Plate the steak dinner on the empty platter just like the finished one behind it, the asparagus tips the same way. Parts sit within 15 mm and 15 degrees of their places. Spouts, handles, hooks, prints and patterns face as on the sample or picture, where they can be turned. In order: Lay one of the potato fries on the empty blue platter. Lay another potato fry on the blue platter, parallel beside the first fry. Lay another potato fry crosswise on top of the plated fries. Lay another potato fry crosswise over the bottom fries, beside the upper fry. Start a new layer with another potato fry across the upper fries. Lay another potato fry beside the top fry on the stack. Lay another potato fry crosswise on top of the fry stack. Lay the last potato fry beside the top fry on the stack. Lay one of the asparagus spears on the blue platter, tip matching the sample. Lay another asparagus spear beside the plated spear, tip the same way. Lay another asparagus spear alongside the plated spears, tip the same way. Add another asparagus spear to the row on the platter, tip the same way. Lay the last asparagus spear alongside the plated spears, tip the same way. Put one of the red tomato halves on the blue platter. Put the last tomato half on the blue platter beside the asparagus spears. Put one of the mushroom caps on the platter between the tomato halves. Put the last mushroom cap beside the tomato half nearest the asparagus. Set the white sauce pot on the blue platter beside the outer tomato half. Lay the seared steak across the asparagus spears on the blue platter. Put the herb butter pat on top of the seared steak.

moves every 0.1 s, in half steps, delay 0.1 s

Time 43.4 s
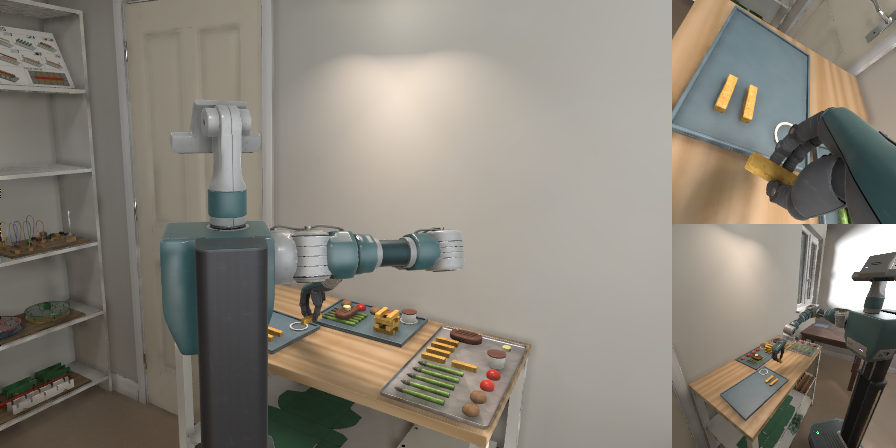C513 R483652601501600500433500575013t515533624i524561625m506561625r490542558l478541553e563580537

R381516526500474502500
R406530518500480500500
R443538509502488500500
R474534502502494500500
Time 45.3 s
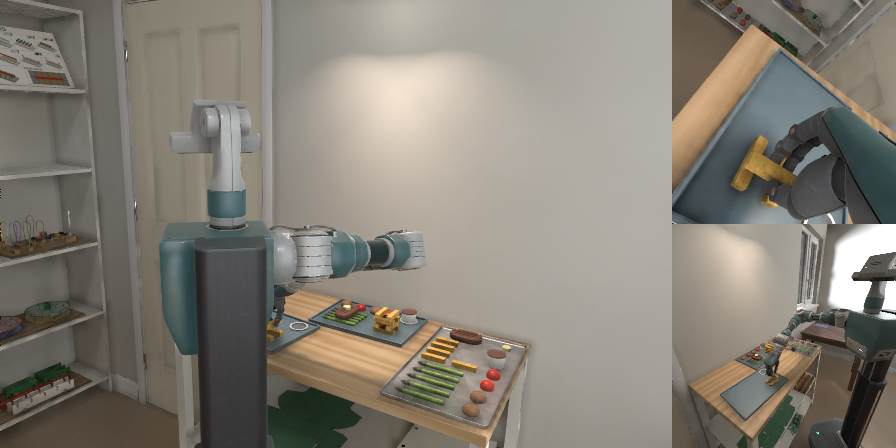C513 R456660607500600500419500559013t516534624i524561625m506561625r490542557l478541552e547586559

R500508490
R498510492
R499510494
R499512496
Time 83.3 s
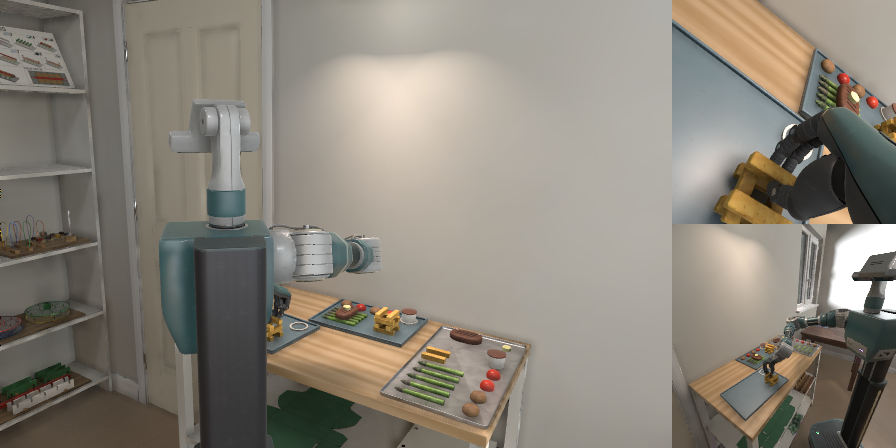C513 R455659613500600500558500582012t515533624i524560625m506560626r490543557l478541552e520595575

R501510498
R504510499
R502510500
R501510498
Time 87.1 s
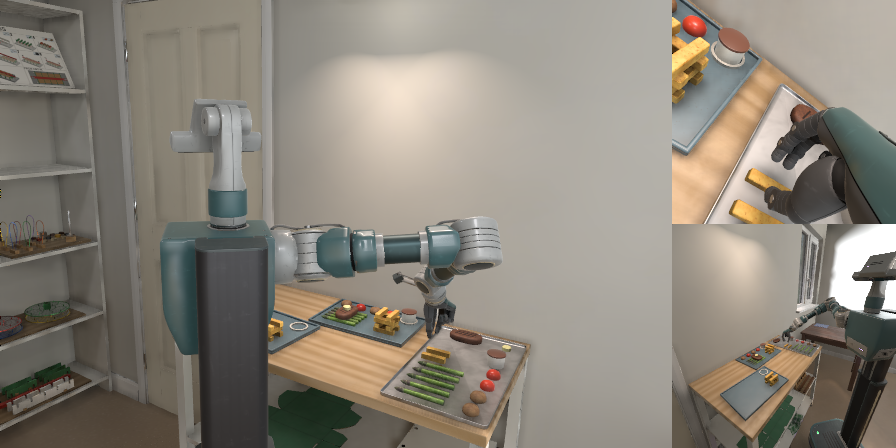C513 R577657587499600500550500587025t514527625i524566626m507567626r490540566l479539559e571564495

R504530499
R498510499
R498500499
hold
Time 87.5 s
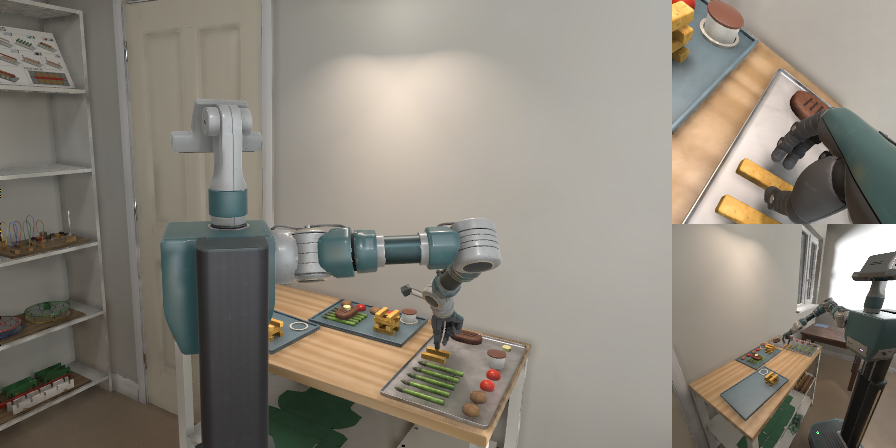C513 R581664586500600500550500587025t514527625i524566626m507567626r490540566l479539559e571566497

hold
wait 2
R496498501
hold
hold
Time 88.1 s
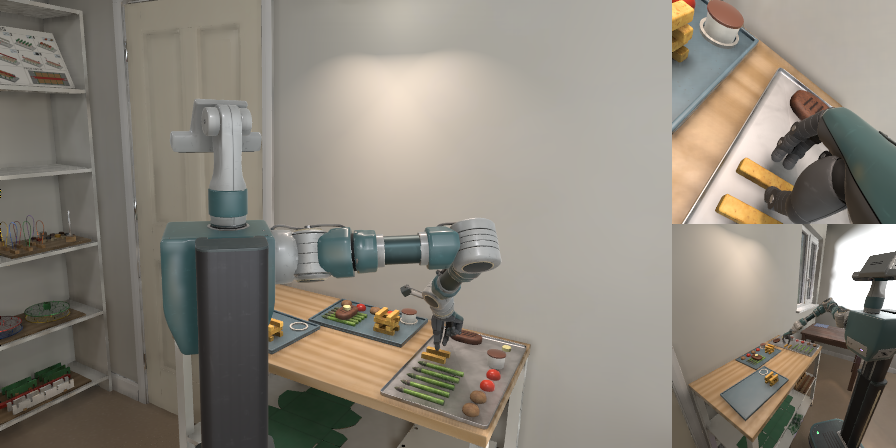C513 R581664586500600500550500587025t514527625i524566626m507567626r490540566l479539559e571566497

hold
R496502499
R494506499
R492508500
R494510499
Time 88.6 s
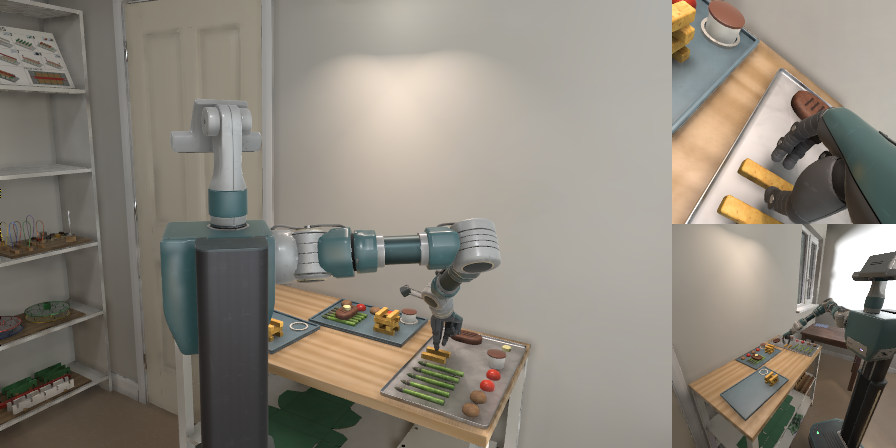C513 R580665586500600500550500587025t514527625i524566626m507567626r490540566l479539559e571566498

R498510499
R500512498
R500510498
R498510500
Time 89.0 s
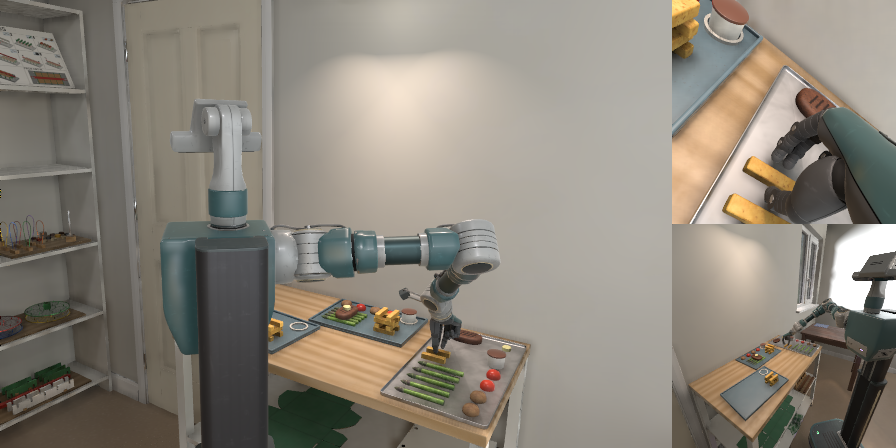C513 R580667586500600500550500587025t514527625i524566626m507567626r490540566l479539559e571567499

R498510500
R500512500
R500512498
R502510500
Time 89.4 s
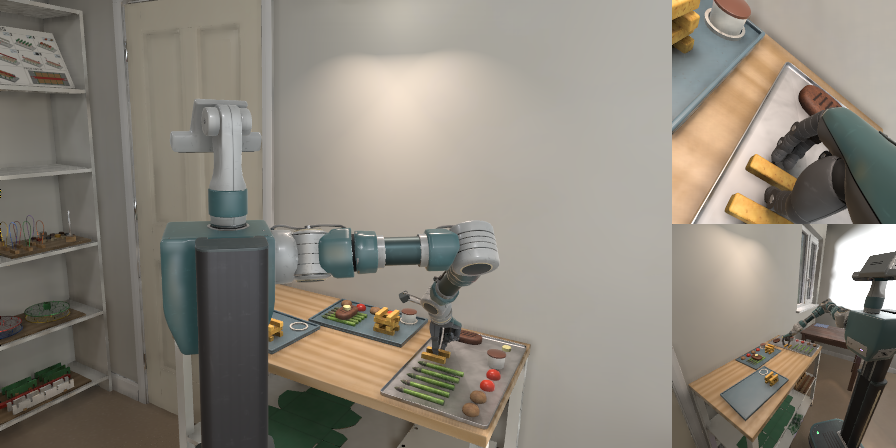C513 R580669587500600500550500587025t514527625i524566626m507567626r490540566l479539559e571568500

R500510500
R498498499t501501500m500500499
hold
hold
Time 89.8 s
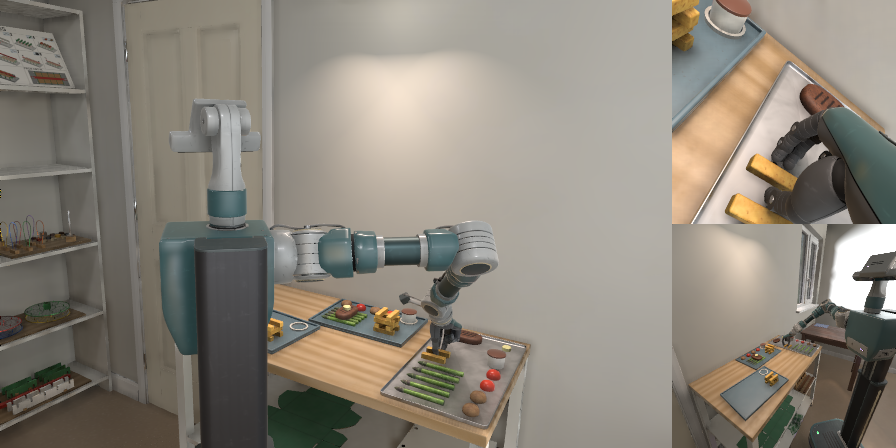C513 R580670587500600500550500587025t515527625i524566626m507566625r490540566l479539559e571568501

R500498498
Rm500500501
hold
Rt500505500i500495500m500497501
Rt500506500i500494500m500495500
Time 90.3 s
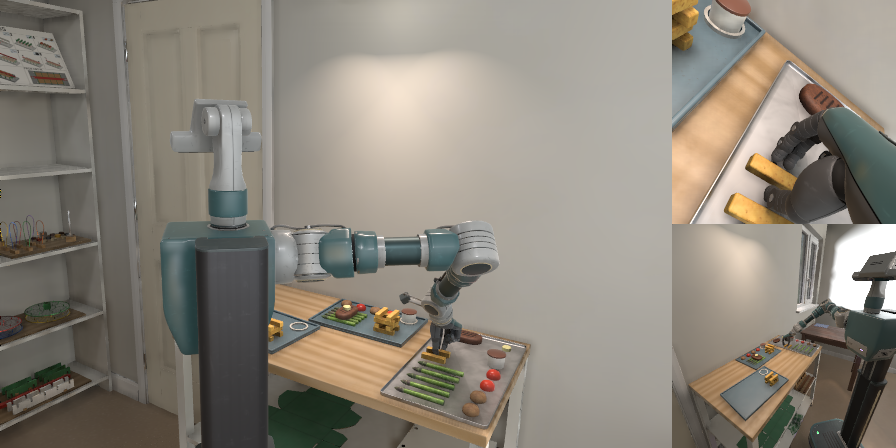C513 R580670587500600500550500587024t515528625i524566626m507566626r490540566l479539559e571568501

Ri500494500m500494500
Rt500506500i500494500m500494500
Rt500501500i500499500m500494500
Rt500504499i499498499m500498499
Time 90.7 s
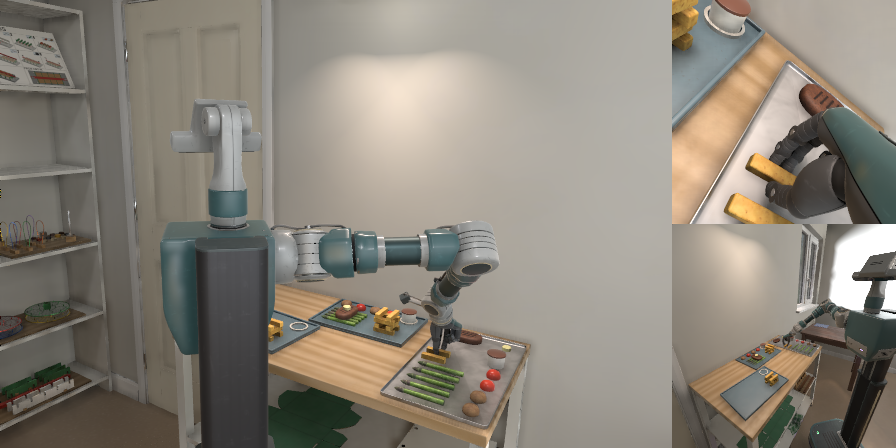C513 R580670587500600500550500587014t515532625i524560626m507561626r490540566l479539559e571568501

Rt501509497i499496498m499497498r500500497l500500498
Rl501500497
Rt500510497i499495499m500496498r500500497
Rr500500497l501501497
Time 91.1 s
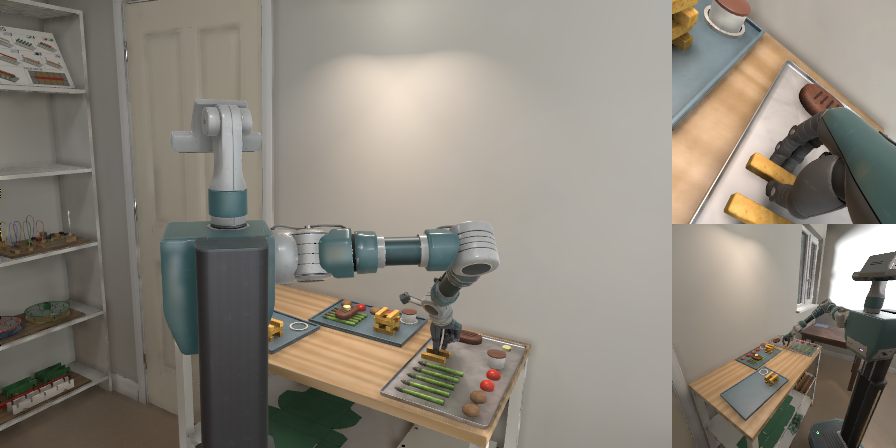C513 R580670587500600500550500587012t515533625i524560626m506560626r490540564l479539557e571568501

Rr500500497
hold
Rm499495498r500500497l500500498
R500498498
R498486499500498500500
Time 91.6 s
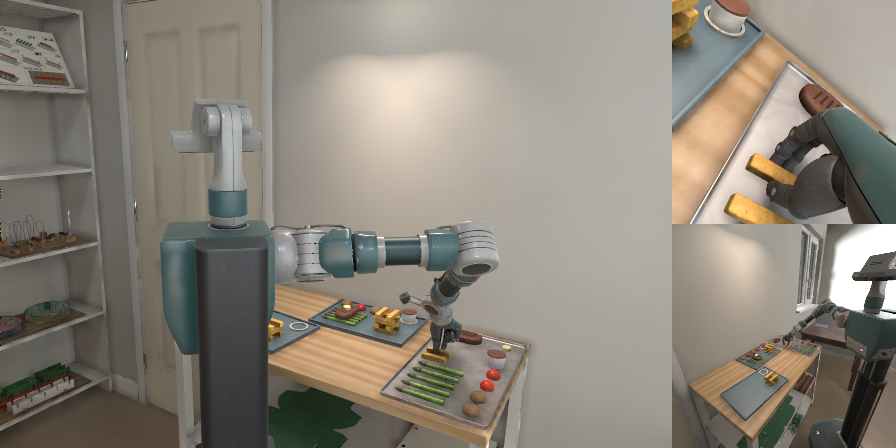C513 R580670587500600500550500587012t515533625i523560626m507560626r490540560l479540554e571568501

R498466499r500501499l500501499
R478442503500492500500
R452426505502482500500
R416430511502472500500r499501499
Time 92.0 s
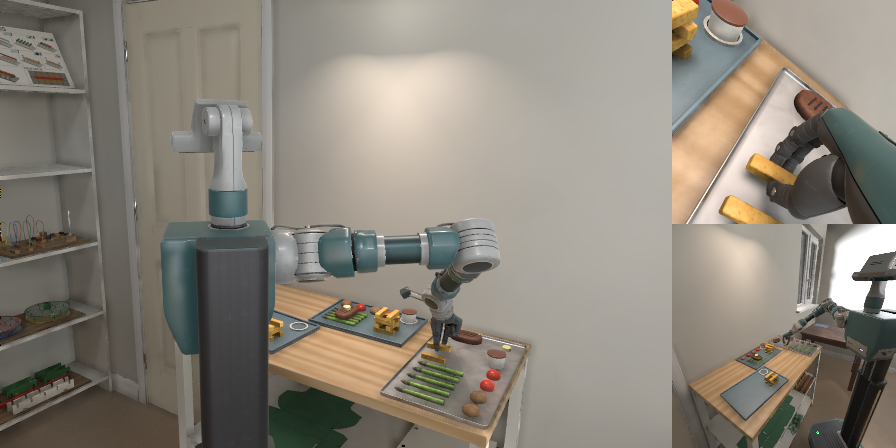C513 R579664587500600500548500588012t515533625i523560626m506560626r490541558l479541553e571565498

R390446513500466498500
R375468519500462498500
R375484519500460500500e503512520
R381494517500460500500
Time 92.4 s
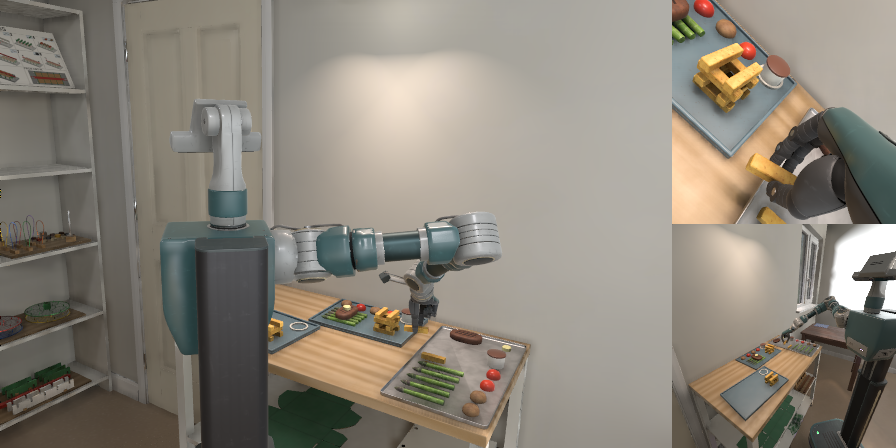C513 R560653590501600500528500596012t515533625i523560626m506560626r490541558l478541553e571562496

R385496516500460500500
R391498515500460500500
R394500514500460500500
R396500514500460500500
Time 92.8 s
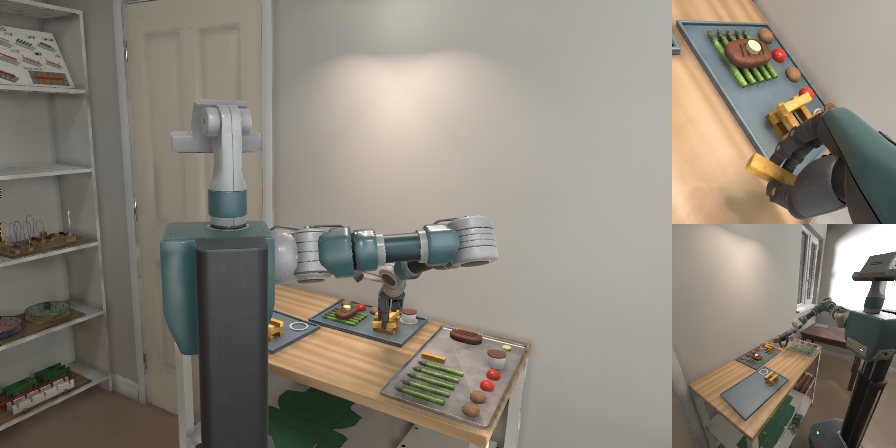C513 R540652593501600500504500600012t515533625i523560626m506560626r490541558l478541553e571565503

R396498514500460500500
R396498514500460502500
R396498514502460501500
R396500514502460500500
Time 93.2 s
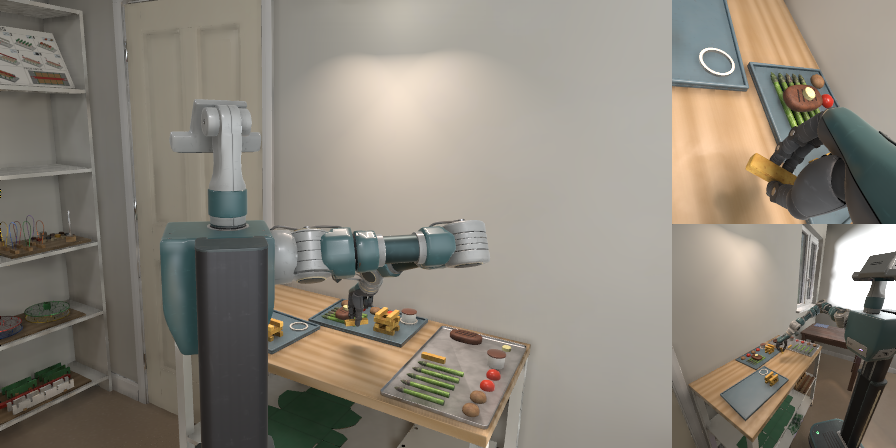C513 R517652597500600500473500596012t515533625i523560626m506560626r490541558l478541553e570569514

R394500514500460500500
R393498515500460500500
R389498516500460500500
R380498515502460500500e462540585
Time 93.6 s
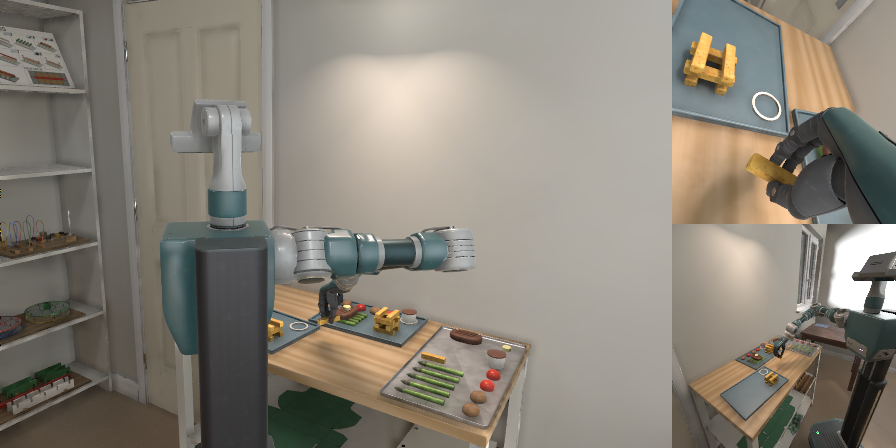C513 R496652600500600500448500585012t515533625i523560626m506560626r490541558l478541553e567577527

R371498518502462500500e452538593
R371498518502464500500
R378500514500470500500
R402504512500478502500
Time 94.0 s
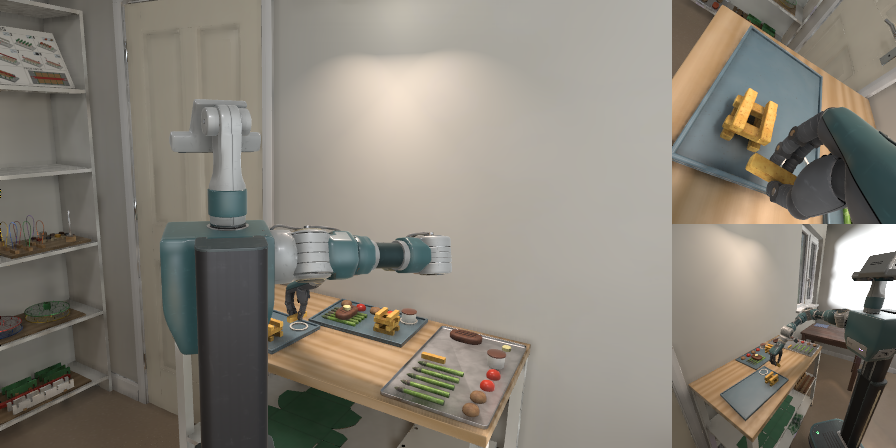C513 R471653604501600500427500568012t515533625i523560626m506560626r490541558l478541553e558585545

R432510508500486502500
R464510502
R485504497500498500500
hold
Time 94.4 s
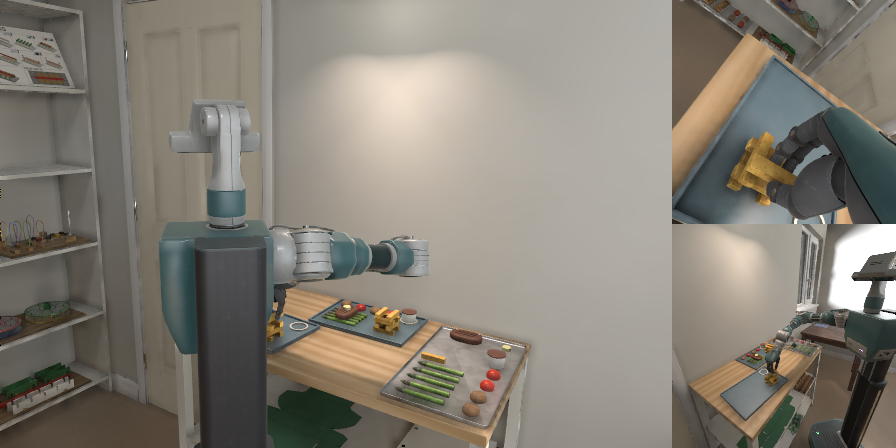C513 R456654606500600500419500559012t515533625i523560626m506560626r490541558l478541553e549590556

hold
R500500498
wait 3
R501500496
hold
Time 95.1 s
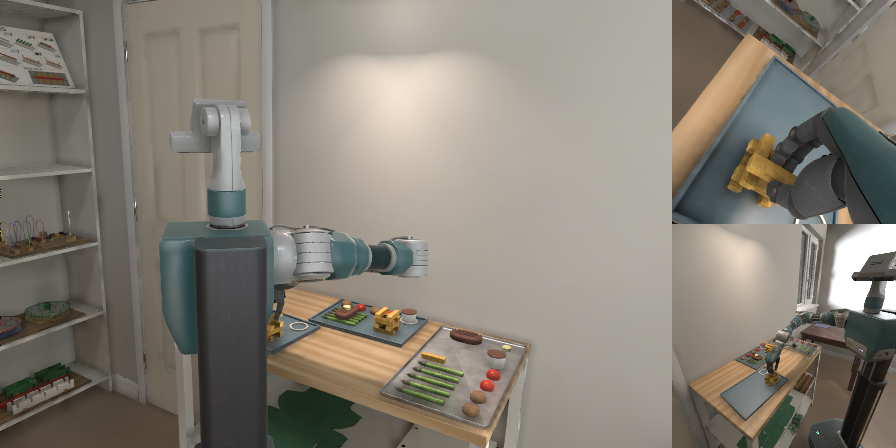C513 R456654606500600500419500559012t515533625i523560626m506560626r490541558l478541553e549590556

hold
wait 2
R495502497
R493506497
R495510497
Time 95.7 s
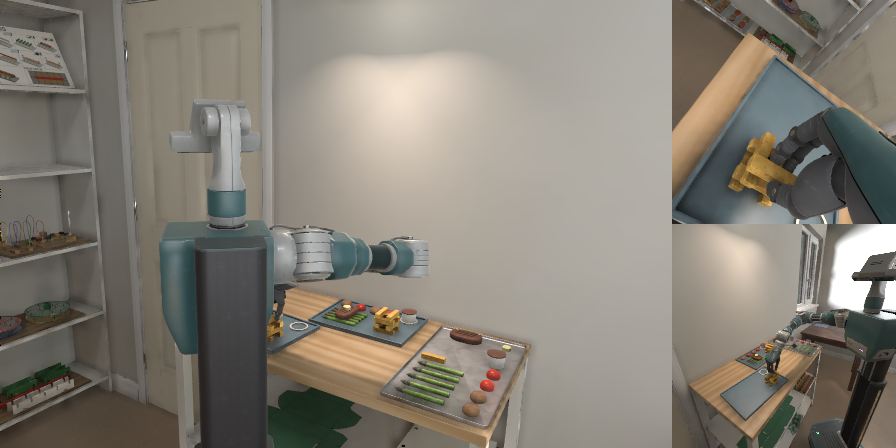C513 R456655606500600500419500559012t515533625i523560626m506560626r490541558l478541553e549590556

R498512500
R498510500
R496510501
R498508500
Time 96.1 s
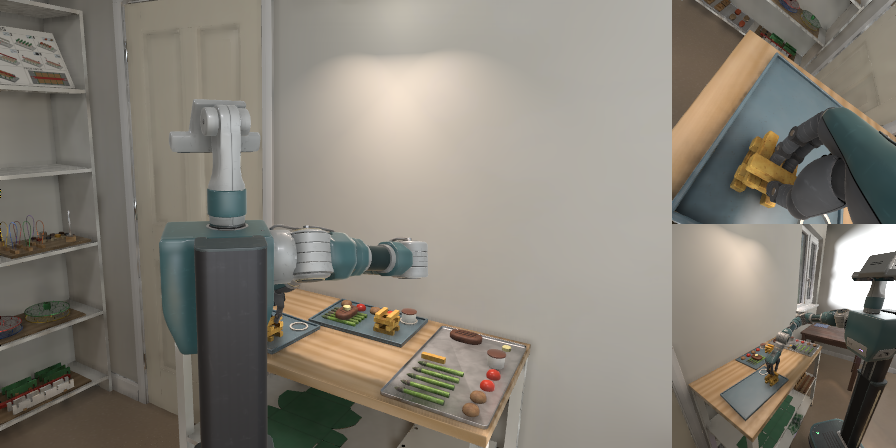C513 R456657606500600500419500559012t515533625i523560626m506560626r490541558l478541553e548591556

R498508499
R499498496
R499498496
hold
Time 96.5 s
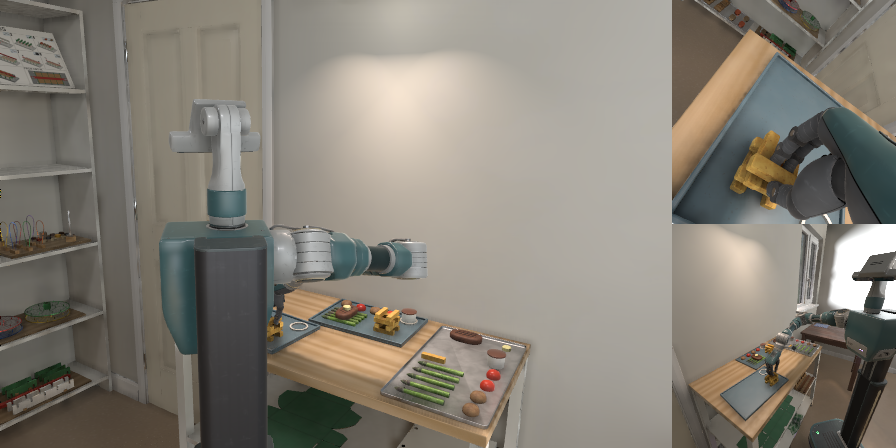C513 R455658606500600500419500559012t515533625i523560626m506560626r490541558l478541553e548592556

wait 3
R500498498t501506499i500496499m500497499
R500496498t500502500i500499500m500499500
R500492498t500499500i500501500m500501500
R498488499t500499500i500502500m500501500
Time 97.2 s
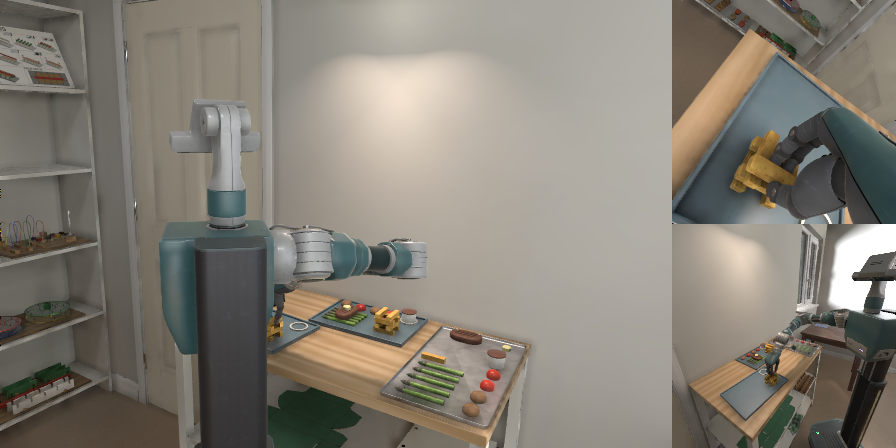C513 R456658606500600500419500559013t515533625i524560626m506560626r490541558l478541553e548592556

R497478497t500498500i500502500m500502500
R501466496t500498500i500503500m500503500
R515456492500504500500t500495500i500506500m500505500r500500502l500499501
R536454488500510500500t500497499m500504499r500500503l500499504
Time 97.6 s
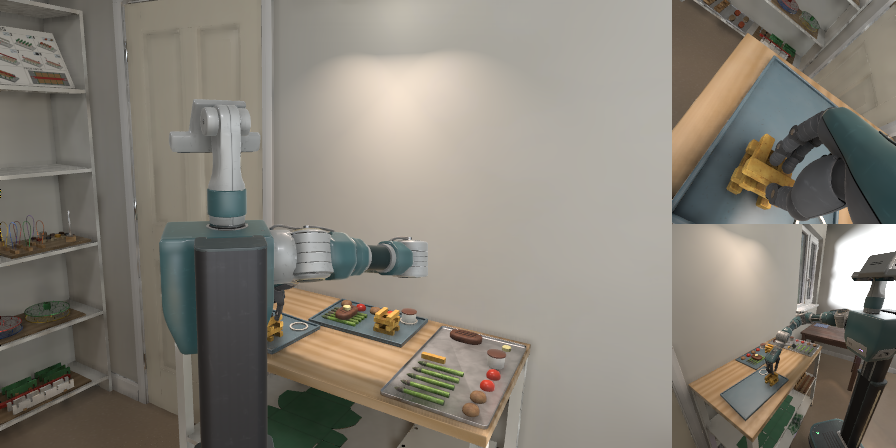C513 R456654606500600500419500559017t514530625i524562626m506563626r490541558l478541553e549590556

R571464479500518500500i500503499r500499503l500499503
R602478472500526500500r500500502l500500503
R620492468500532500500t501500500r500500502
R620498468500536500500r500500502l501500502
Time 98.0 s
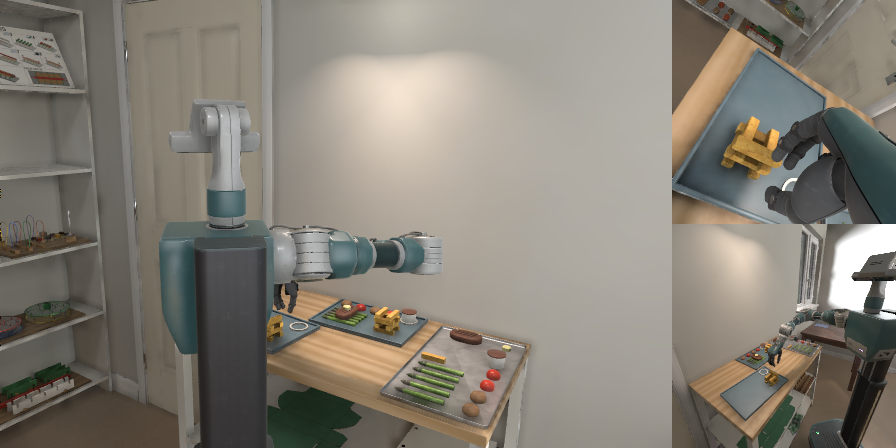C513 R469646603500600500427500568024t514527624i524567625m506566625r490541561l478540556e558585546

R612500470500538500500r500500502
R606500471500538498500r500500502l500500502
R602500472498538499500r500500502l500500501
R599500475498538500500r500500502l500500501
